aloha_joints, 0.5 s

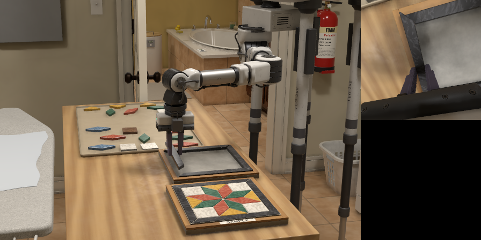R joints -70 91 89 69 89 91 105, 757 369 59, 1 0 -100, -97 24 -1, 20. Torso joints 645. Base. Camera 1436 1832 655, -41 -86 -29, -90 43 0
[-1.224, 1.596, 1.559, 1.202, 1.548, 1.581, 1.832, 0.19, 0.645, 0.000, 0.000, 0.000]

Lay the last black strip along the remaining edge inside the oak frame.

[-1.211, 1.564, 1.582, 1.186, 1.569, 1.547, 1.835, 0.13, 0.645, 0.000, 0.000, 0.000]
